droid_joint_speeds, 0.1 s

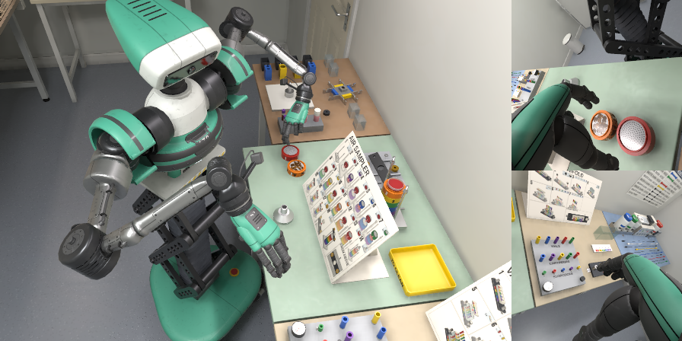R joints 82 57 -52 114 -113 97 -132, 475 -214 408, 0 0 -100, 100 0 0, 96, tips 15 -12 123, 21 106 124, 4 106 125, -13 107 122, -28 104 102. L joints 79 128 -109 118 126 -67 -119, 152 441 120, 13 -1 -99, -5 100 -1, 85, tips 15 3 124, 24 -97 125, 7 -96 125, -10 -41 66, -22 -39 60. Torso joints 375. Base. Camera 751 -634 1188, -40 56 -72, 80 60 2

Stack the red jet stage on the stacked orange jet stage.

[0.05, -0.02, 0.02, -0.02, 0.03, 0.05, -0.02, 0.00, 0.000, 0.000, 0.000, 0.000, 0.000, 0.000, 0.000, 0.000, 0.000, 0.000, 0.000, 0.000, 0.000, 0.000, 0.000, 0.18, -0.17, -0.45, -0.16, -0.08, 0.24, -0.15, 0.11, 0.000, 0.000, 0.000, 0.000, 0.000, 0.000, 0.000, 0.000, 0.000, 0.000, 0.000, 0.000, 0.000, 0.000, 0.000, -0.023, 0.000, 0.000, 0.00]
